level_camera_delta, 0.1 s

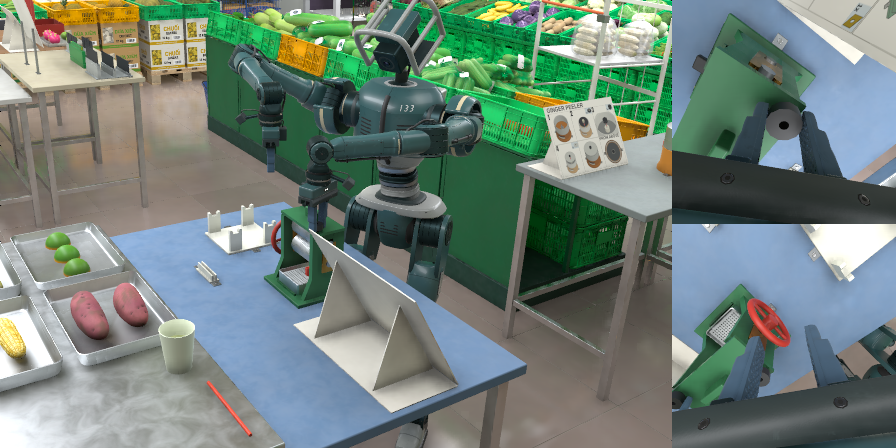R -165 700 2014, 0 100 0, -9 0 100, 40. L -25 786 1793, -1 100 0, -58 0 -82, 31. Base. Camera 1861, 1 40 92, 100 -3 0

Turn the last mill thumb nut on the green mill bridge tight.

R500500500 L500500500500555499490
